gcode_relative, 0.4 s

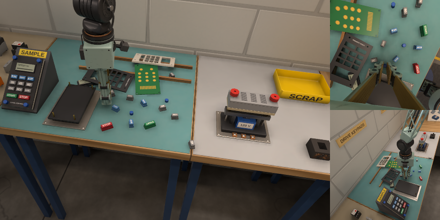R 643 -191 28, 0 0 -100, -97 -23 0, 13. Camera -35 -448 669, 71 5 -70, 13 -99 6

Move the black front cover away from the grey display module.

G91 G1 X0.0 Y0.0 Z2.1 A0.0 B0.0 C0.0 S27.7
